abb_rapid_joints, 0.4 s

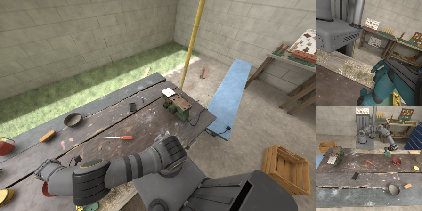R joints -79 64 -35 71 -132 -99 51, 215 344 892, -4 -44 -90, -99 11 -2, 30, tips 13 10 91, 13 69 91, 6 36 62. Torso joints 593. Base. Head -38 52. Camera -2 113 1559, 49 -39 -78, -62 -78 0
MoveAbsJ [-79.1,63.6,-35.4,71.1,-131.9,-99.1,51.3], vmax, fine, tool0;
g_MoveTo 30.3;
Set_thumb [13.2,9.7,90.8];
Set_index [12.9,68.8,91.2];
Set_middle [5.5,36.3,61.9];
Set_torso [592.8];
Set_base [0.0,0.0,0.0];
Set_head [-38.3,51.5];

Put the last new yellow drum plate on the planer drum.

MoveAbsJ [-78.8,64.1,-35.2,70.4,-131.7,-99.4,51.6], vmax, fine, tool0;
g_MoveTo 30.2;
Set_thumb [13.1,10.4,90.7];
Set_index [12.9,68.9,91.2];
Set_middle [5.5,36.3,62.0];
Set_base [-0.1,9.1,0.0];
Set_head [-38.2,51.5];
